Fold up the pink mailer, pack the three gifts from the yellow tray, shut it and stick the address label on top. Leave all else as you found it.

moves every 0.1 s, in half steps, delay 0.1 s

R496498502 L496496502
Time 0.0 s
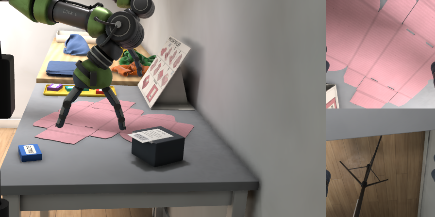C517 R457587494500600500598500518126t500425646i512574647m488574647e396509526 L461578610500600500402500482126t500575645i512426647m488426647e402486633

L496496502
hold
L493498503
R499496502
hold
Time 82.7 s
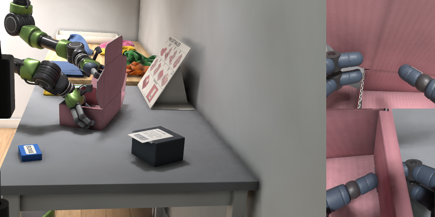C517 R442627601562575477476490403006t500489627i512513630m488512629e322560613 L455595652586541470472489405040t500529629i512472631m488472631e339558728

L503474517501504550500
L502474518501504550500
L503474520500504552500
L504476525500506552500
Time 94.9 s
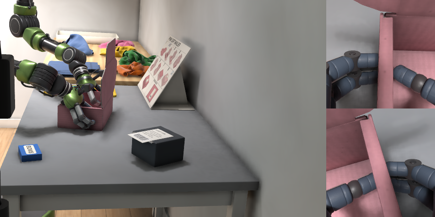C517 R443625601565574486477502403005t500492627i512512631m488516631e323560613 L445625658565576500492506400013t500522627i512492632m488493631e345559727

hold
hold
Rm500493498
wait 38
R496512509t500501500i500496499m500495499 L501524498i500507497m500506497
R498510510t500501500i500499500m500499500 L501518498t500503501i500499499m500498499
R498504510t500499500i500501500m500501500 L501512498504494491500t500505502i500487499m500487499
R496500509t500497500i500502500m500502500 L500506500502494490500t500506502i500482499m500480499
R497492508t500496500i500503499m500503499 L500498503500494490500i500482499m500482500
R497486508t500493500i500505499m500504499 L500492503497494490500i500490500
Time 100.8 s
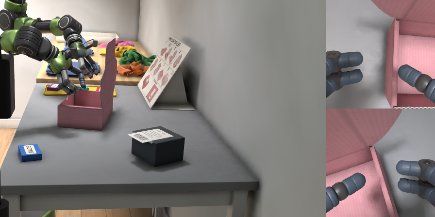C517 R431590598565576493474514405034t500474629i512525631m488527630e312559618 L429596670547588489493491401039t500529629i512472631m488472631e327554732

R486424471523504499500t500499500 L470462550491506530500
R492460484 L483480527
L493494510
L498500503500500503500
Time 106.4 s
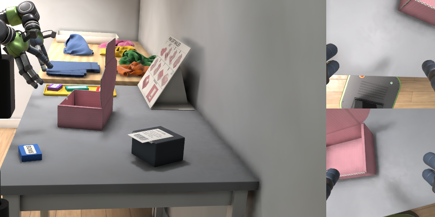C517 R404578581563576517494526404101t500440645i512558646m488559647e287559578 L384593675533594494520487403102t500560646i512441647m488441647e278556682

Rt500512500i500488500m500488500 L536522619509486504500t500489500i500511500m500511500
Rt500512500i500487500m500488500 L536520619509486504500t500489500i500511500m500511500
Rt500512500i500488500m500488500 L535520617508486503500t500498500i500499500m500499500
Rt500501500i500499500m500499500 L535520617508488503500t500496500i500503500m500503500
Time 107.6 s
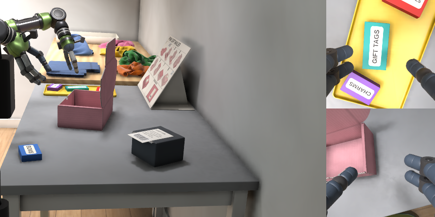C517 R405578582563576517494526404057t500463646i512537647m488538647e287559578 L401603731526596512540501408068t500542645i512457646m488458646e309559690

Li500501500
L497498498t500502500
Lm500500499
hold
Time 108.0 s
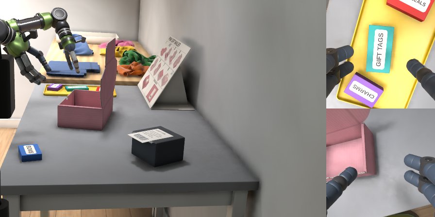C517 R404578581563576517494526404059t500461646i512537646m488538647e287559578 L401603731526596513540501408068t500543645i512458646m488458647e309559690

L498500499499500502500
L497520500495500511500
L499548502487500525500
L498570503482500536500
L499580504481500541500
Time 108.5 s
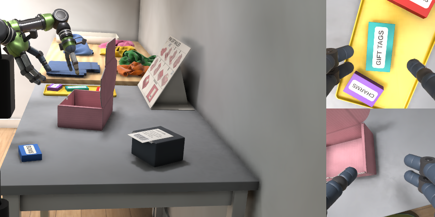C517 R404578581563576517494526404059t500461646i512537646m488538647e287559578 L400608731519598509540501408068t500543645i512458646m488458646e314559694

L498578503485500531500
L499572502492500519500
L498554499
L498536499
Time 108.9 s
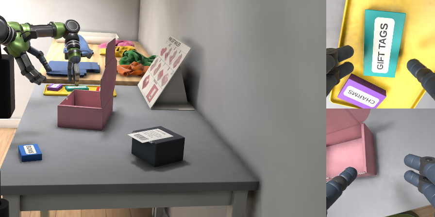C517 R405578582563576517494526403059t500461646i512537646m488538647e287559578 L400621732502600501540500408068t500543645i512458646m488458646e321557698

hold
L498506499
hold
Lt500497500i500503500m500503500
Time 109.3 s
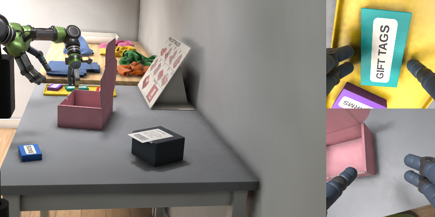C517 R404578581563576517494526404059t500461646i512537646m488538647e287559578 L400624731501600501540500408068t500543645i512458646m488458646e322557699

Lt500489500i500511500m500511500
Lt500488500i500512500m500512500
Lt500496500i500503500m500503500
Lt500496500i500503500m500503500
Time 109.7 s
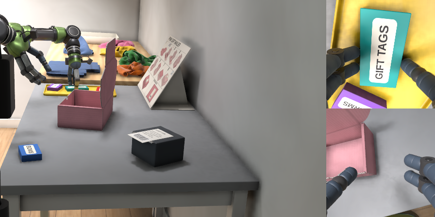C517 R404578581563576517494526404059t500461646i512537646m488538647e287559578 L400624731502600501540500408051t500534646i512466647m488466646e322557699

Lt500494498i500505499m500504499
Lt500491498i500507499m500506499
Lm500506499
Lt500492499i500508499m500507499
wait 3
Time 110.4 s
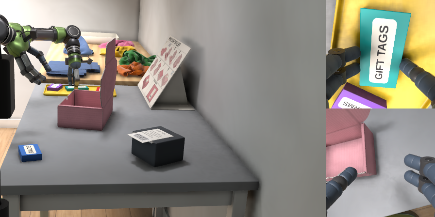C517 R404578581563576517494526404059t500461646i512537646m488538647e287559578 L400624731502600501540500408048t500532645i512468646m488468646e322557699

hold
L498496499
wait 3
L497464500503500495500
L496426499505502489500
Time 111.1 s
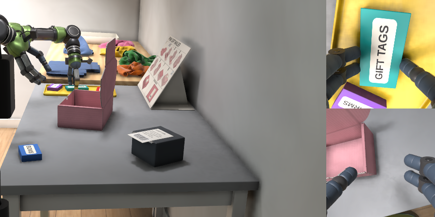C517 R404578581563576517494526404059t500461646i512537646m488538647e287559578 L400624731502600501540500408048t500532645i512468647m488468646e321557698

L495388497511504478500
L495374487515508469500
L506380460515510464500
L520398431511514466500
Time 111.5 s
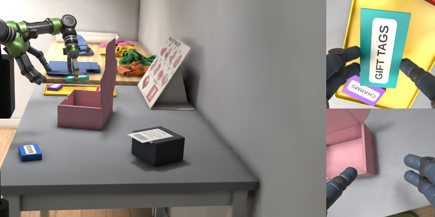C517 R404578582563576517494526404059t500461646i512537646m488538647e287559578 L400607731514599507538501407048t500532645i512468647m488468646e314559693

L536434400506516475500
L546466383500516483500
L550490374497516490500
L551498369494516491500
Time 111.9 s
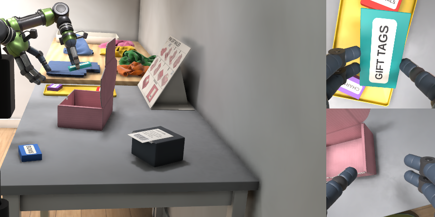C517 R404578581563576517494526404059t500461646i512537646m488538647e287559578 L407596715529595509530500405048t500532645i512468647m488468646e309559689

L552500368493516493500
L552502368493516493500
L550500366495516494500
L547502367495518497500
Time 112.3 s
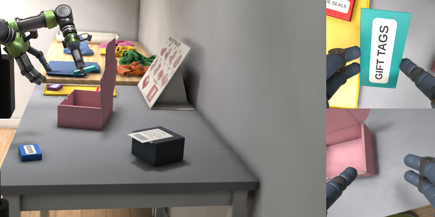C517 R404578581563576517494526404059t500461646i512537646m488538647e287559578 L416596693533594503521496402048t500532645i512468647m488468646e312559688

L540500364498518503500
L531500363499518512500
L521498359501516520500
L514500358502516526500
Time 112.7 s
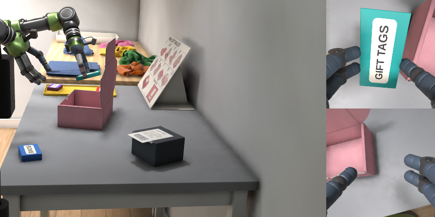C517 R404578581563576517494526404059t500461646i512537646m488538647e287559578 L422597670530595499511496401048t500532645i512468647m488468646e320558686

L510500358504516530500
L508500356505516531500
L510504358505516531500
L508516366505514528500
